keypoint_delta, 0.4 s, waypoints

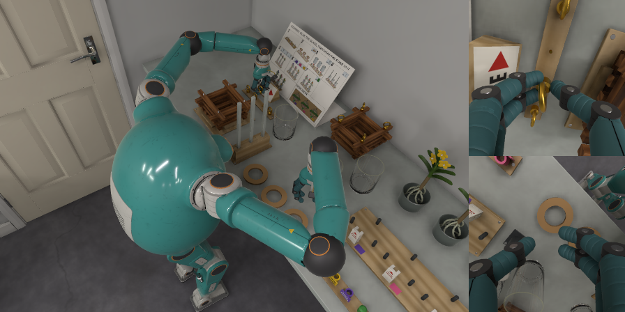R 245 972 619, 0 100 -1, -97 0 23, 25, tips 0 -22 146, 12 21 147, -12 20 146. L 127 1094 1273, -1 100 0, -72 0 -69, 7, tips 0 12 146, 12 -12 146, -12 -13 147. Base. Camera 1178, 1 78 63, 100 -1 0

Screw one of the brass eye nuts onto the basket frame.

R500500500496500501504500499t500501500i500500500m500500500 L466492555514500498486500499t500494497i500504498m500507497
